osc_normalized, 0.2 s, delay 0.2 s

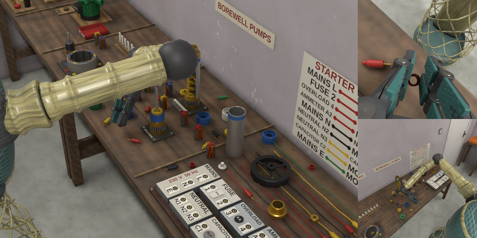R 566 -110 69, -59 -15 -79, -25 97 0, 18. Base. Camera -386 -1409 1248, 56 58 -59, 72 -70 -1

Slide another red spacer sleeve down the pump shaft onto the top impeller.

[0.046, -0.035, 0.177, 0.002, 0.000, -0.196, 1.00, 0.000, 0.000, 0.000]
